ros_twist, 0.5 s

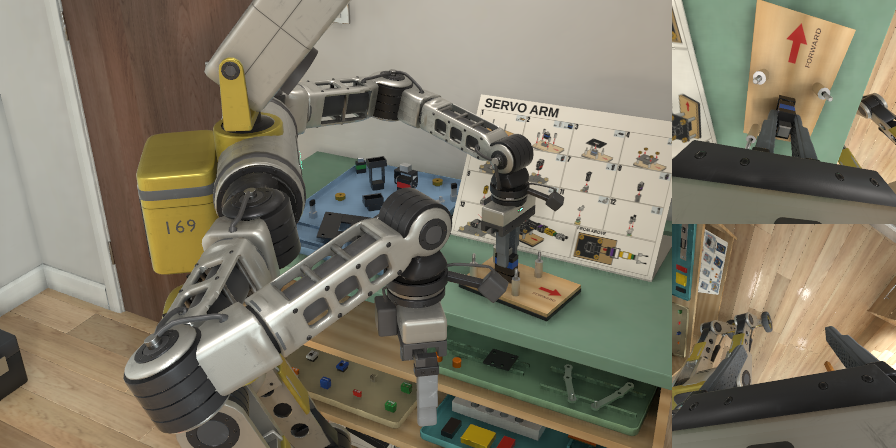R 220 -409 249, 0 0 -100, 0 -100 0, 110. L 487 160 63, 0 0 -100, -73 -68 0, 19. Base. Camera 90 -1194 876, 5 88 -46, 99 -9 -6

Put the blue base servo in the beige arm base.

right_twist: {linear: {x: 0.000, y: 0.000, z: 0.000}, angular: {x: 0.00, y: 0.00, z: 0.00}}
right_gripper: {position: 0.110}
left_twist: {linear: {x: 0.000, y: 0.001, z: -0.034}, angular: {x: 0.00, y: 0.00, z: 0.00}}
left_gripper: {position: 0.009}
cmd_vel: {linear: {x: 0.000, y: 0.000}, angular: {z: 0.000}}
